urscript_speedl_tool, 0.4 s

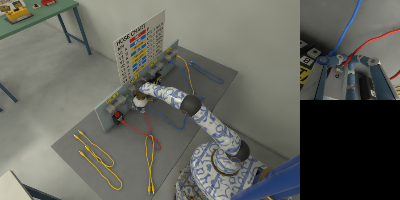R -73 980 685, -10 99 7, -50 1 -87, 7, tips 0 -16 144, 7 7 142, -5 7 142. Base. Camera 1042, 0 79 61, 100 0 0

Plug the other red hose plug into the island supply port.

speedl(in_tool([-0.008, -0.004, -0.006, 0.01, -0.05, -0.02]), a=5)
rq_move(255)
set_thumb([0.000, 0.013, -0.012])
set_index([-0.014, -0.011, -0.014])
set_middle([0.017, -0.009, -0.018])
set_base([0.000, 0.000, 0.000])
